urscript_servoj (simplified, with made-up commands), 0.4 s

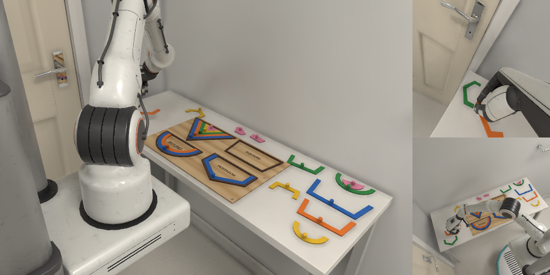R joints -43 42 90 46 42 -97, 460 547 73, -11 3 -99, 7 100 2, 0, tips 21 53 176, 23 80 178, 9 62 93, -14 58 82, -31 58 75. Torso joints 551. Base. Camera -235 -553 690, 62 60 -51, 71 -70 3
servoj([-0.7426, 0.7413, 1.5677, 0.8081, 0.7275, -1.6850])
rq_move(255)
set_thumb([0.021, 0.053, 0.176])
set_index([0.023, 0.080, 0.178])
set_middle([0.009, 0.062, 0.093])
set_ring([-0.014, 0.058, 0.082])
set_little([-0.031, 0.058, 0.075])
set_torso([0.551])
set_base([0.000, 0.000, 0.0000])

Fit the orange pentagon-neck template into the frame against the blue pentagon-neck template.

servoj([-0.6076, 0.5863, 1.8397, 0.9139, 0.7272, -1.9187])
set_thumb([0.023, 0.064, 0.174])
set_index([0.025, 0.071, 0.175])
set_middle([0.009, 0.063, 0.089])
set_ring([-0.015, 0.061, 0.079])
set_little([-0.030, 0.059, 0.073])
set_base([0.000, 0.000, 0.0001])
